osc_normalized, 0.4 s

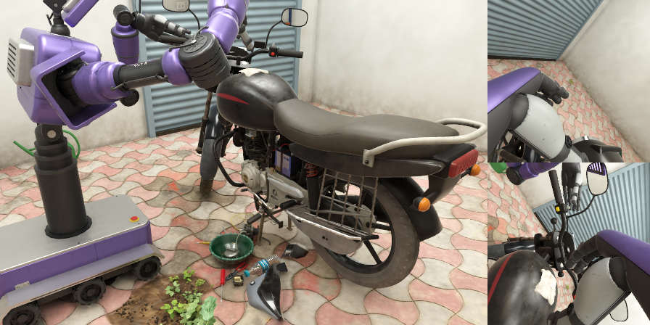R 795 -307 1089, 53 9 -84, 12 98 18, 120, tips 26 9 218, 37 155 219, 7 155 219, -21 156 213, -48 159 190. L 819 280 1083, 75 -57 -33, -55 -82 16, 168, tips 26 19 216, 37 -182 218, 7 -183 219, -22 -184 213, -49 -181 180. Camera -185 -1736 1285, 52 75 -41, 82 -57 -1

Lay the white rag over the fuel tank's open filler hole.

[-0.239, -0.142, 0.121, 0.000, 0.000, 0.000, -0.42, 0.000, 0.000, 0.000, 0.000, 0.000, 0.000, 0.000, 0.000, 0.000, 0.000, 0.000, 0.000, 0.000, 0.000, 0.000, -0.001, 0.000, 0.000, 0.000, 0.000, 0.000, -1.00, 0.000, 0.000, 0.000, 0.000, 0.000, 0.000, 0.000, 0.000, 0.000, 0.000, 0.000, 0.000, 0.000, 0.000, 0.000]
